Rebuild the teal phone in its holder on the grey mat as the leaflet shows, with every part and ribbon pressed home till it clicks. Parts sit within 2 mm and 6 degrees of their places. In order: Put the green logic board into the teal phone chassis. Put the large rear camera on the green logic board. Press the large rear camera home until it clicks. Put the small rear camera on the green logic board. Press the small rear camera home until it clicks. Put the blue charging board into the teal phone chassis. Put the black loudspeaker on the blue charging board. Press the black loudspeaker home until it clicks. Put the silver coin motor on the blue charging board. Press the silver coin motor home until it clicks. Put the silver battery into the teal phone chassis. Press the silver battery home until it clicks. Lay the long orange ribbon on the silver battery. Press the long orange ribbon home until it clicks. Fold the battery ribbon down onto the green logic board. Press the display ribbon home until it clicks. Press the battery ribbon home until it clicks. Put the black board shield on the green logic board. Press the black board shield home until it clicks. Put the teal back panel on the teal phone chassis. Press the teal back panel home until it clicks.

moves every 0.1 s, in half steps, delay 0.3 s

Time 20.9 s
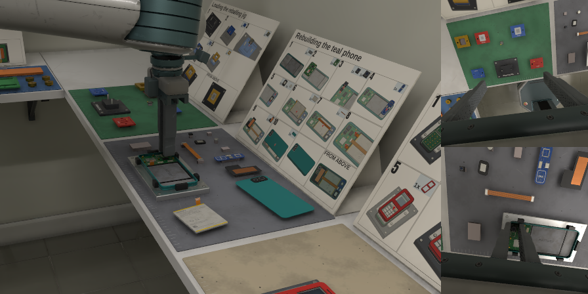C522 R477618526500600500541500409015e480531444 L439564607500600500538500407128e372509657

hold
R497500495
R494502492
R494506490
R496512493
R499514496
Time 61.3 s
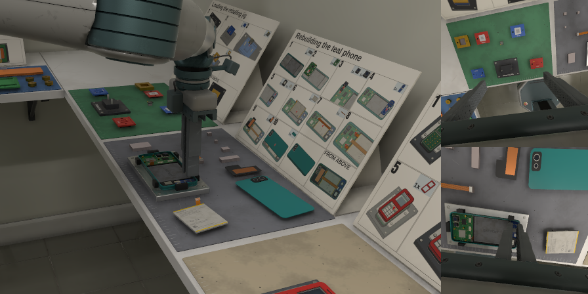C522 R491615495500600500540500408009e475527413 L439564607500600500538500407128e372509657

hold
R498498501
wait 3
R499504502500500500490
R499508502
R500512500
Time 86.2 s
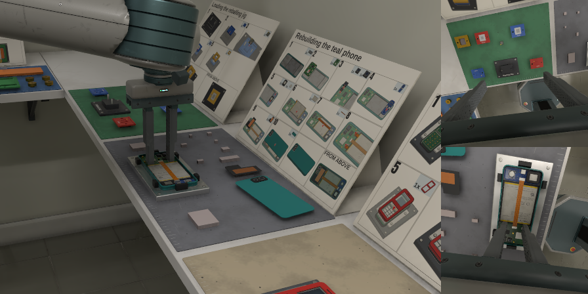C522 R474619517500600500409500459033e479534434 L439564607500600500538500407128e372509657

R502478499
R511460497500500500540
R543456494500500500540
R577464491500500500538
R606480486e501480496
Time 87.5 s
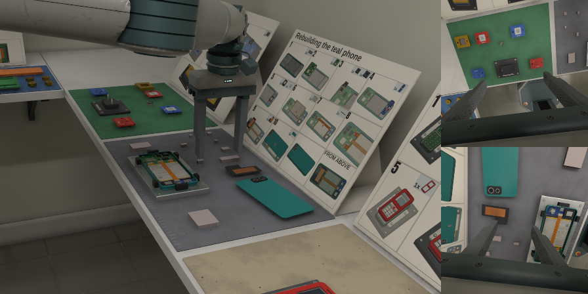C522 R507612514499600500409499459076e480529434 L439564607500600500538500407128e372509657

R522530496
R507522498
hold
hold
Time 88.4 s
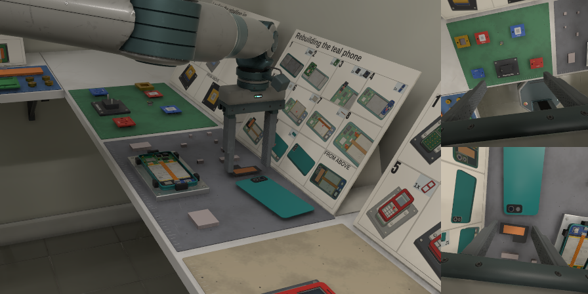C522 R520619512500600500409500459076e480533438 L439564607500600500538500407128e372509657

R497512497
R497514497
R499512498
R498508499
R498506499
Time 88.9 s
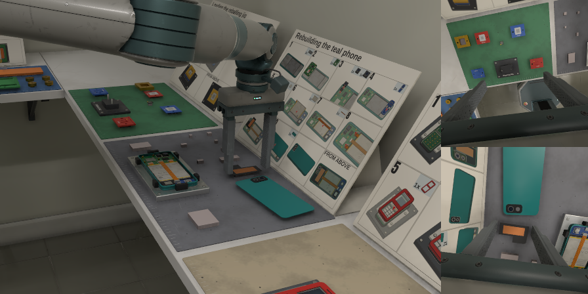C522 R520620512500600500409500459076e480534439 L439564607500600500538500407128e372509657

hold
hold
hold
R498498499500500500497
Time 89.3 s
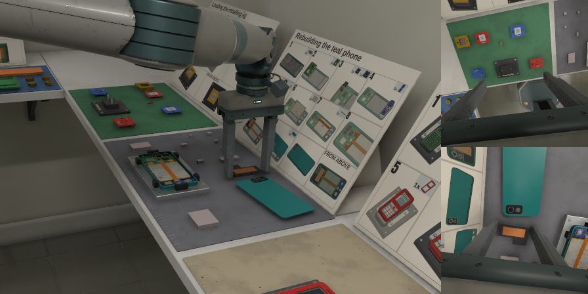C522 R520622512500600500409500459076e480535439 L439564607500600500538500407128e372509657

R498498499500500500496
hold
R499498498500500500497
hold
R499498498500500500497
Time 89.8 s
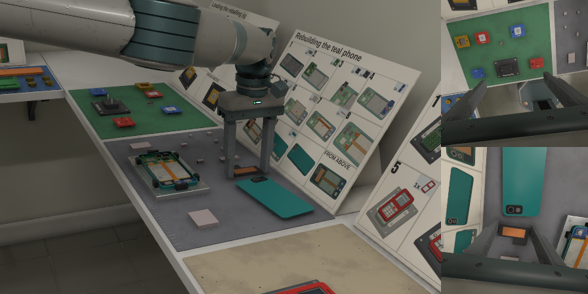C522 R520622512500600500409500459072e480535439 L439564607500600500538500407128e372509657

hold
hold
hold
hold
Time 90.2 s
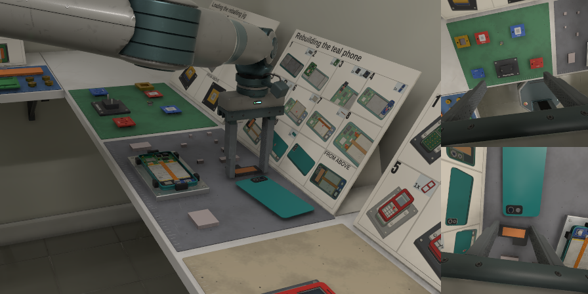C522 R520622512500600500409500459068e480535439 L439564607500600500538500407128e372509657

R496478499
R490458499
R466442501
R438440505
R406454509
R387474509
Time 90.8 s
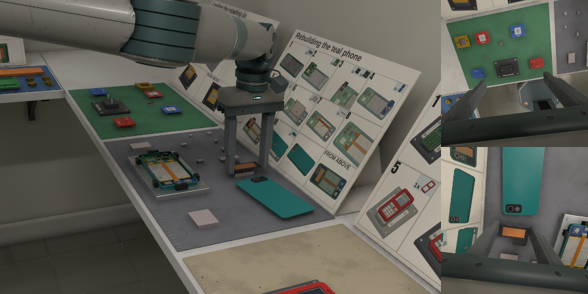C522 R519618512500600500409500459068e480534438 L439564607500600500538500407128e372509657

R374488510e497492480
R371496509e499492489
R373498509e499498496
R375500508e500504500
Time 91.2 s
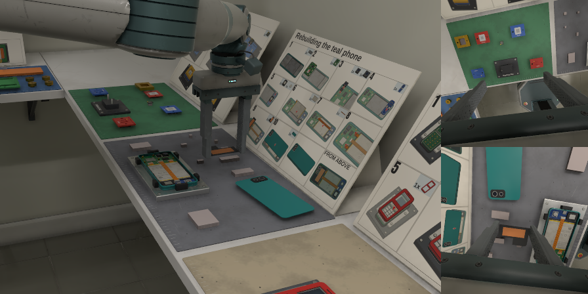C522 R505612514501600500409501459068e479530434 L439564607500600500538500407128e372509657

R387502509e501506504
R407508507
R434516504
R460520501
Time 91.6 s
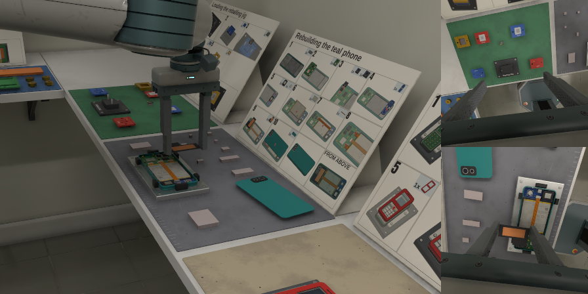C522 R485612515501600500409501459068e479529432 L439564607500600500538500407128e372509657

R481518501
hold
R496502499
hold
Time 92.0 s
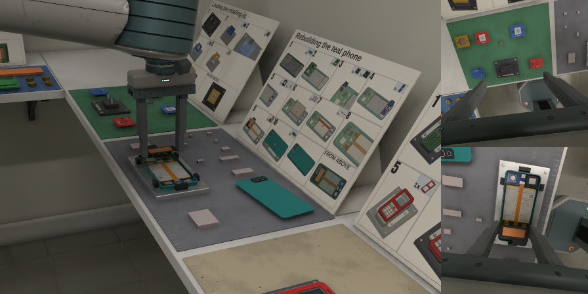C522 R474614516500600500409500459068e479530433 L439564607500600500538500407128e372509657

hold
R499504498500500500490
R499510498500502500490
R498514499500502500490
R498512499
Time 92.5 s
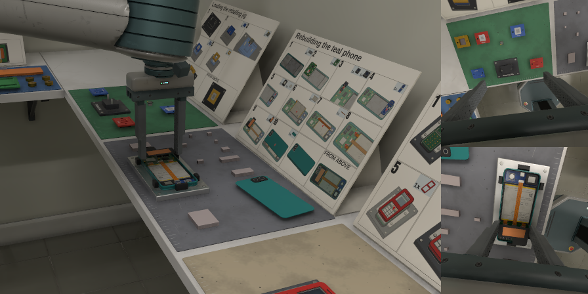C522 R474615516500600500409500459068e479531433 L439564607500600500538500407128e372509657

R498508499
R498506499501500498510
R498502499501500498506
hold
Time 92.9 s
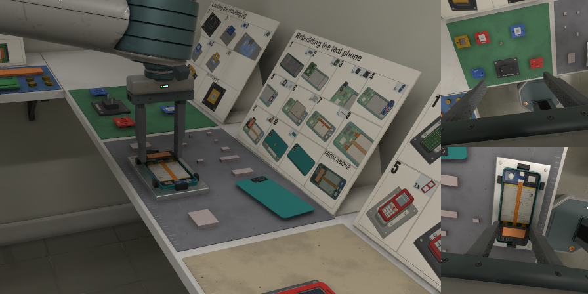C522 R474617516500600500408500460067e479532433 L439564607500600500538500407128e372509657

hold
R501498498
hold
hold
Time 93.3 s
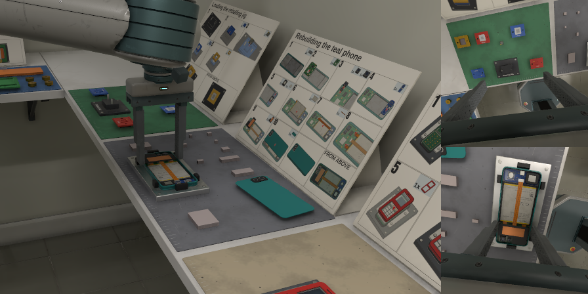C522 R474618516501600500408500460073e479533433 L439564607500600500538500407128e372509657

hold
R498494499
R498492499500500500460
R498492499500500500460
R498494499500500500460
R499496498500500500477
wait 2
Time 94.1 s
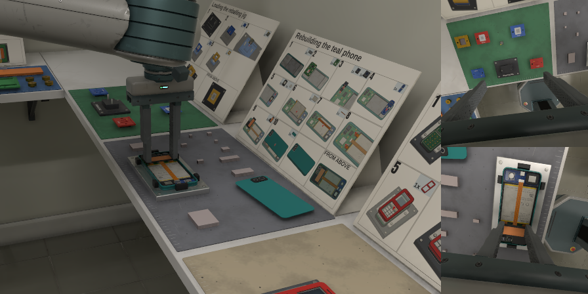C522 R474617516501600500408500460033e479533433 L439564607500600500538500407128e372509657

R496498501
R490500512
R483502522
R486506521
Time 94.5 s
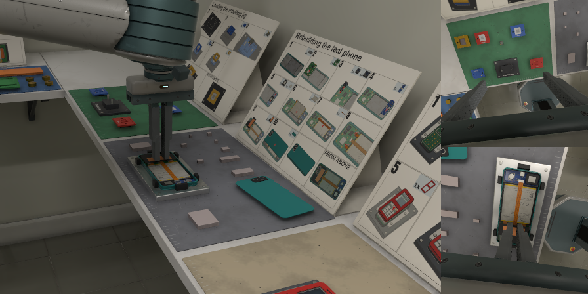C522 R474617516500600500408500460009e479532433 L439564607500600500538500407128e372509657

R490512512
R495516503
R498518499
R498520499
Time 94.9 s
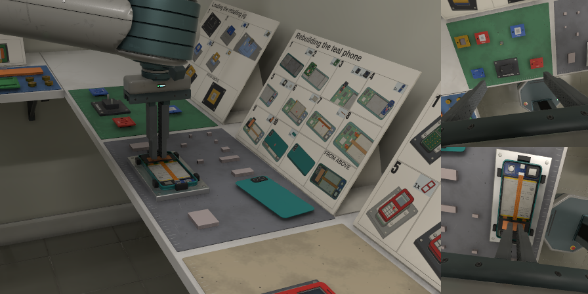C522 R472618519500600500408500460009e479533436 L439564607500600500538500407128e372509657

R498522499
hold
hold
R498508499
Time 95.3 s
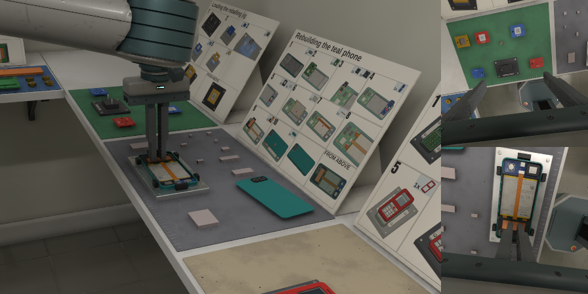C522 R472618520501600500408501460009e479534437 L439563607500600500538500407128e372509657

R499494498
R506478493502498501500
R520460487502498501540
R552456469500496500540
R583466451500496500540
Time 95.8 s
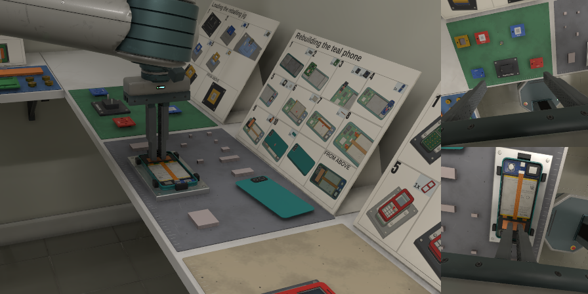C522 R472618520500600500408500460009e479534437 L439564607500600500538500407128e372509657

R607482437500494500535
R620492430500494500500e491488450
R625496427501492498500e492488456
R625498427501492498500
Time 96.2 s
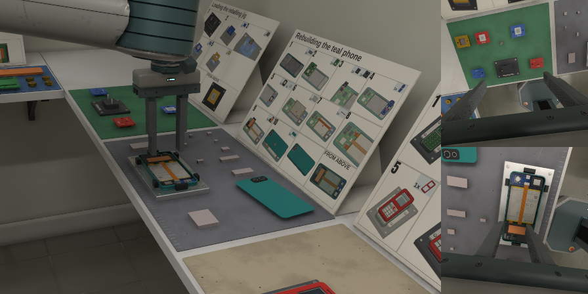C522 R479613516500600500409500458049e479531432 L439564607500600500538500407128e372509657

R625498427501492498500
R624498429501492498500
R624500429
R619502432501494498500
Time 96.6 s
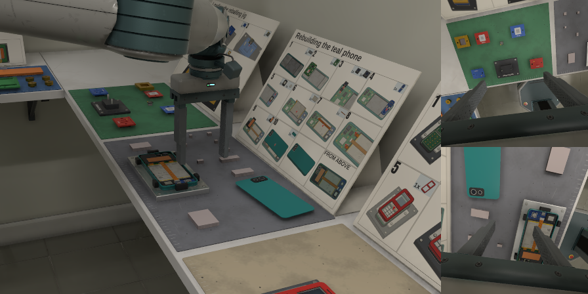C522 R499612505500600500411500454085e478528424 L440564607500600500538500407128e372509657

R605512438499494498500
R585522449499494498500
R555530468
R530532483
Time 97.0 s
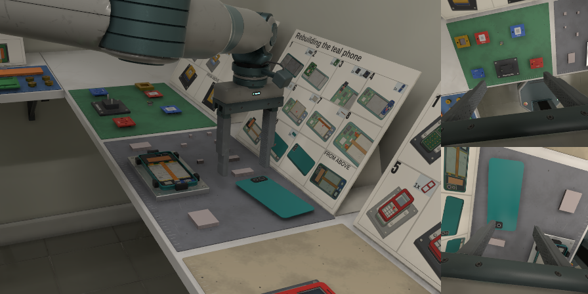C522 R519612493499600501413500451085e477529421 L439564607500600500538500407128e372509657

R510524494
hold
hold
R498500499
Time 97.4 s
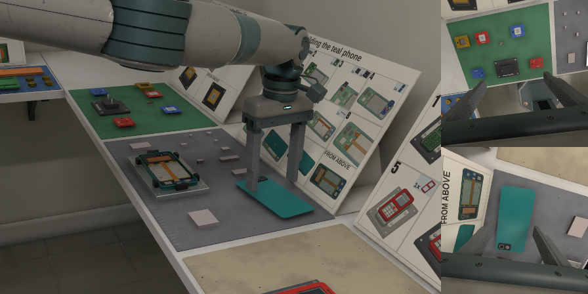C522 R531617487500600500414500449085e477531422 L440564607500600500538500407128e372509657

hold
hold
R498504499
R499510498
R499514498
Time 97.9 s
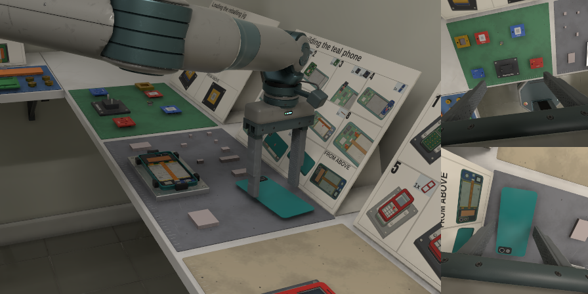C522 R531619487500600500414500449085e477532423 L439564607500600500538500407128e372509657

R499514498
R496510499
R496508499
hold
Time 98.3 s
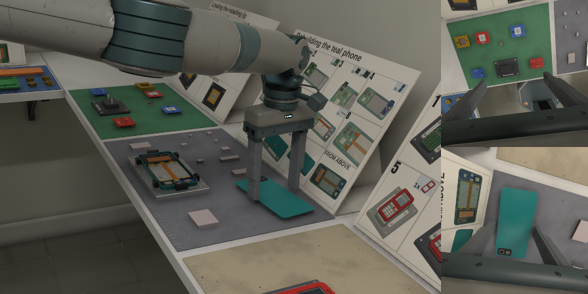C522 R531620487500600500414500449085e477533423 L439564607500600500538500407128e372509657

hold
hold
R498498499500500500496
hold
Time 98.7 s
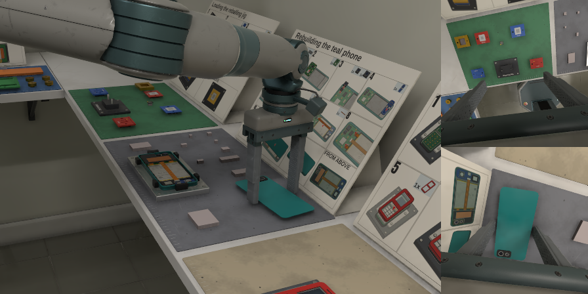C522 R531622487500600500414500449085e477534423 L439564607500600500538500407128e372509657

R498498499500500500496
hold
R498498499500500500496
hold
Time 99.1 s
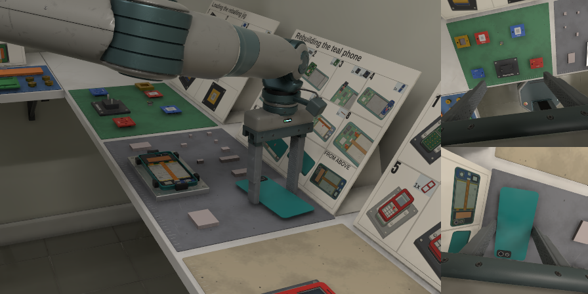C522 R531622487500600500414500449077e477534423 L439564607500600500538500407128e372509657

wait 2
R498476499
R491456502
R468440512500502500500
R437442524500504500500
R411456535500506500500e498476485
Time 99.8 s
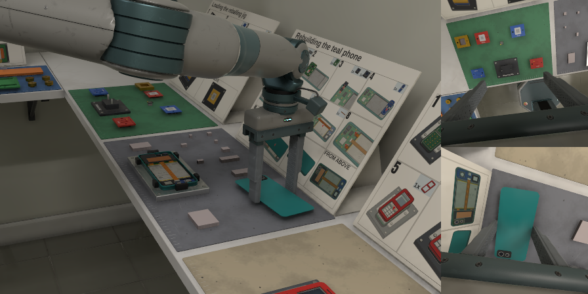C522 R531621487500600500414500449076e477534423 L440564607500600500538500407128e372509657

R392474542500506500500e498482487
R381488545501506502500
R376494548501508502500
R374498547501508502500
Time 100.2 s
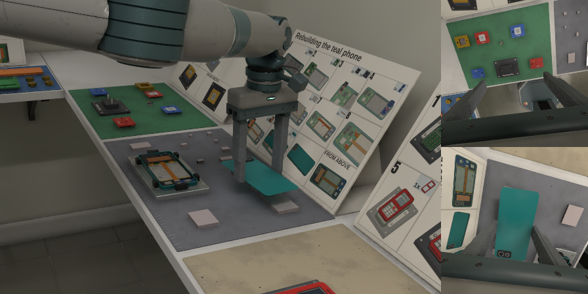C522 R521612491501600500413501451076e477529420 L439564607500600500538500407128e372509657

R376498548501508502500
R376500548499508502500
R381500547
R393504540499506502500
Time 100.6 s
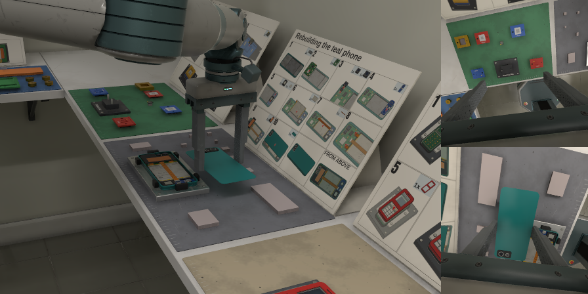C522 R502611498501600500411501454076e476528418 L439564607500600500538500407128e372509657

R412508533
R438516522501504502500e505512526
R463520512e503510518
R482516505
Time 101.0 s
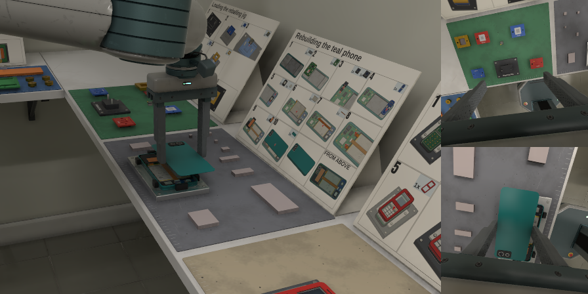C522 R484612506501600500409501458076e477529422 L439564607500600500538500407128e372509657

hold
hold
hold
hold
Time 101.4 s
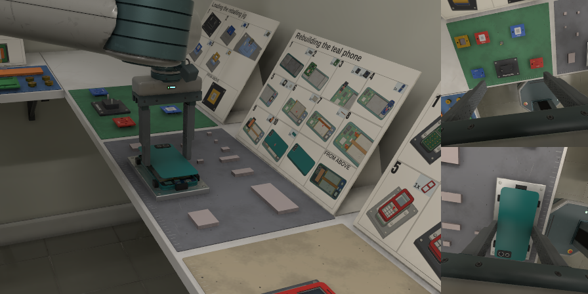C522 R478615508500600500409500459076e478531424 L439564607500600500538500407128e372509657

R499504498500500500490
R501510498
R501512498
R498512499
R498508499
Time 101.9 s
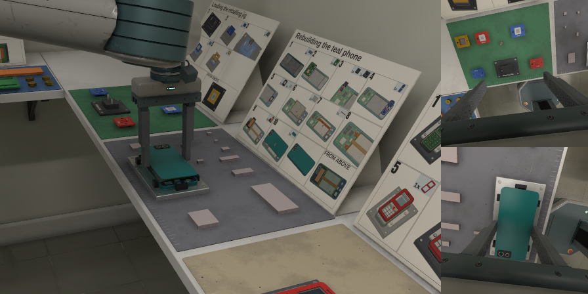C522 R478615508500600500409500459076e478531424 L439564607500600500538500407128e372509657

R498506499501500498510
R498502499501500498506
hold
hold
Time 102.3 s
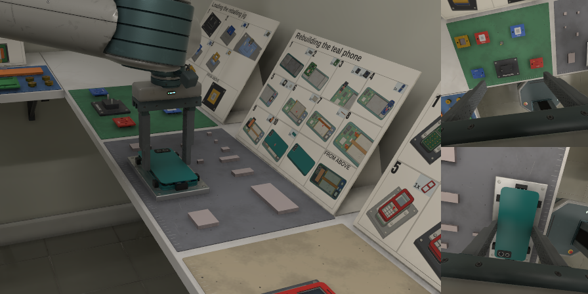C522 R478618508500600500409500459076e478532425 L439564607500600500538500407128e372509657

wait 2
R499494498
R499490498
hold
R498492499
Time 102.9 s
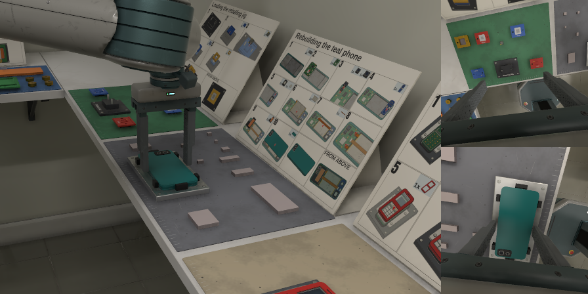C522 R478618508500600501409501459082e478532425 L439564607500600500538500407128e372509657

R498494499
R498496499500500500460
R498496499500500500460
R498498499500500500460
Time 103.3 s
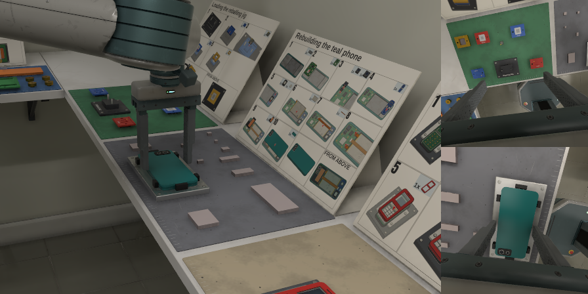C522 R478617508500600501409501459082e478532424 L439564607500600500538500407128e372509657

R498498499500500500490
R499500498
R499506498
R499514498
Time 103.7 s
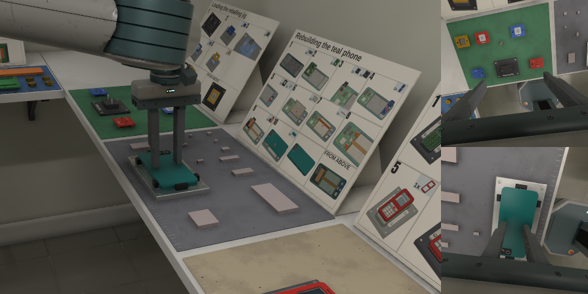C522 R478616508500600501409501459036e478532425 L439564607500600500538500407128e372509657

R499518498
R499520498
R499520498
R499522498
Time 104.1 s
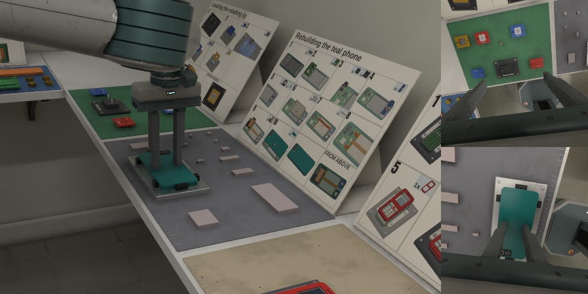C522 R478618508500600500409500459036e478532424 L439564607500600500538500407128e372509657

R499522498
hold
hold
R499502498
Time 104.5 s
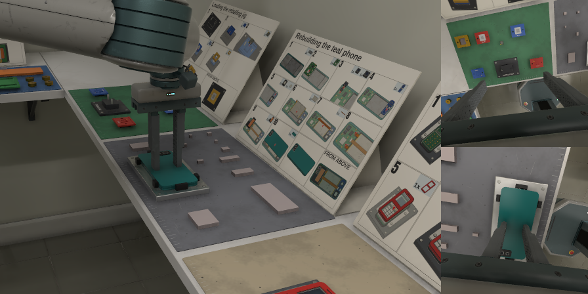C522 R478618508500600500409501459036e478533425 L439564607500600500538500407128e372509657

R499484498500500500540
R497464497500500500540
R493442496500500500540
R483416493500500500540
R476404491500500500532e500448492
R470402487e499444487
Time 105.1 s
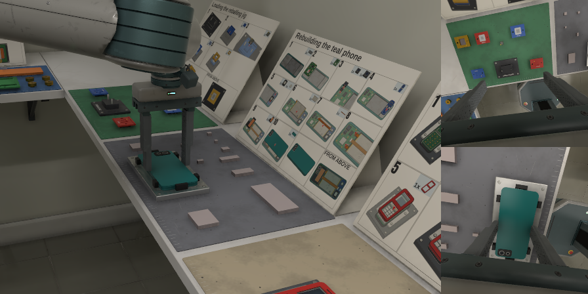C522 R478617508500600500409500459076e478532425 L440564607499600500538500407128e372509657

R469414485
R471436485
R476454489
R485472494
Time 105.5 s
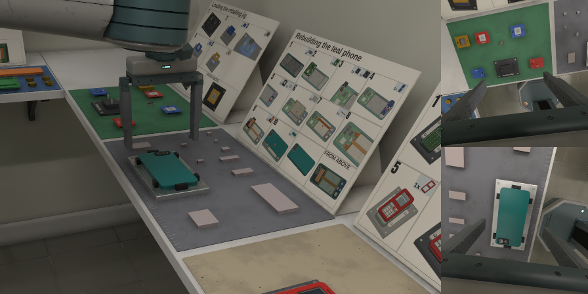C522 R475603507500600500409500459128e478524422 L439564607500600500538500407128e372509657

hold
hold
hold
hold
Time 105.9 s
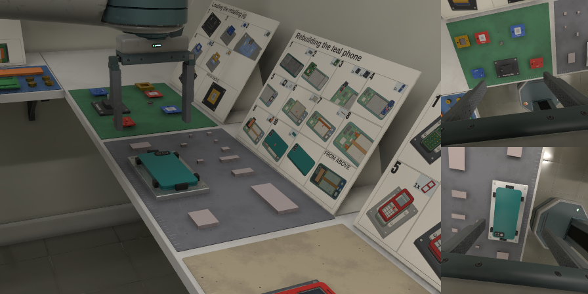C522 R471594505500600500409500459128e477519420 L439564607500600500538500407128e372509657

hold
hold
hold
hold
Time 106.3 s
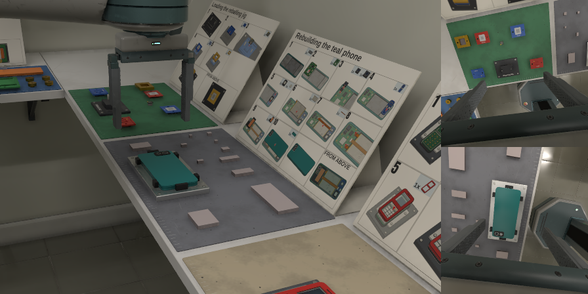C522 R471593505500600500409500459128e477519421 L439564607500600500538500407128e372509657

hold
hold
hold
hold
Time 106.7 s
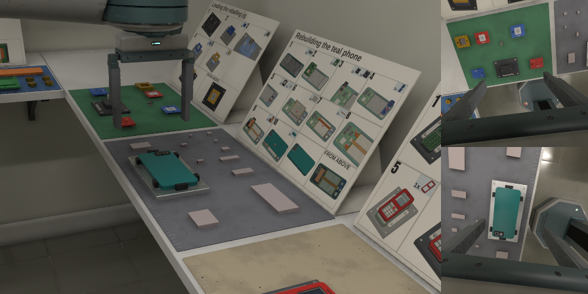C522 R471593505500600500409500459128e477519421 L439564607500600500538500407128e372509657

done
